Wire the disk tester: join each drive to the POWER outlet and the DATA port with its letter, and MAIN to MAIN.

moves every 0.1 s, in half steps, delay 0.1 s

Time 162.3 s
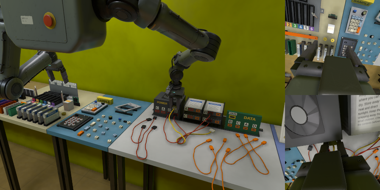C521 R542630525505599512592500461035e554531450 L373597546511597524591500460094e357573451

hold
R501500497
R498490497
R493480495500500500495
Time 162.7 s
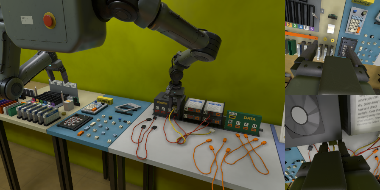C521 R542629524506599513592500460035e554531450 L373597546511597524591500460094e357573451

R477480499500498500500
R457484506500494500500
R431490516500490500500
R415496521500488500500e480510537
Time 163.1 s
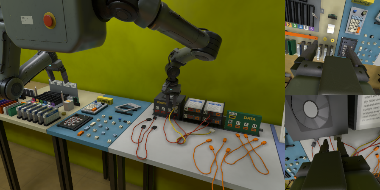C521 R533625526505599513593500464030e553531452 L373597546511597524591500460094e357573451

R417504520500488500500
R431516516500490500500
R451538512500492500500
R467554507
